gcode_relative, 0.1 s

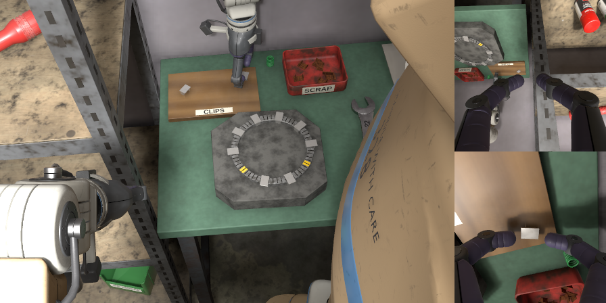R 332 -500 26, -1 1 -100, -8 -100 -1, 31, tips 0 -24 130, 0 24 130. L 420 -32 290, 15 -54 -83, 97 26 0, 14, tips 0 15 146, 0 -15 147. Base. Camera 168 264 896, 15 -53 -83, -98 -19 -6

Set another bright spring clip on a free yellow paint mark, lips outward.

T1 G91 G1 X0.1 Y0.1 Z-4.6 A0.0 B0.0 C0.0 S31.4
T2 G91 G1 X0.0 Y0.0 Z0.0 A0.0 B0.0 C0.0 S14.2
